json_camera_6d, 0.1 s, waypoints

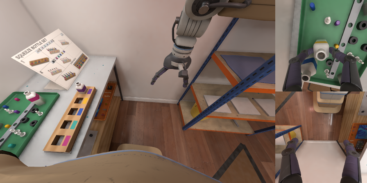R 143 -36 423, 0 62 79, -99 -9 7, 126, tips 0 -74 146, 0 74 147. L -784 155 448, -4 50 87, 97 -18 15, 39, tips 0 28 146, 0 -27 147. Base. Camera 1378, 0 -61 -79
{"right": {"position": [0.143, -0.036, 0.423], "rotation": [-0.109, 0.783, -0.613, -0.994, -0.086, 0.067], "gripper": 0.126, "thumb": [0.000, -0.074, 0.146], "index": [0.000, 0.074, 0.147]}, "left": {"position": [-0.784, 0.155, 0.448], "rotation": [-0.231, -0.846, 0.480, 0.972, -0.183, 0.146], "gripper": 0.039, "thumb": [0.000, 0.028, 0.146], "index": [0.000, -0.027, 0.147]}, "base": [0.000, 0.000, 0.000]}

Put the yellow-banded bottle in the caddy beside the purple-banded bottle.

{"right": {"position": [0.143, -0.037, 0.423], "rotation": [-0.109, 0.784, -0.612, -0.994, -0.086, 0.066], "gripper": 0.126, "thumb": [0.000, -0.074, 0.146], "index": [0.000, 0.074, 0.147]}, "left": {"position": [-0.784, 0.154, 0.447], "rotation": [-0.227, -0.851, 0.474, 0.973, -0.180, 0.142], "gripper": 0.021, "thumb": [0.000, 0.011, 0.140], "index": [0.000, -0.003, 0.138]}, "base": [0.000, 0.000, -0.001]}
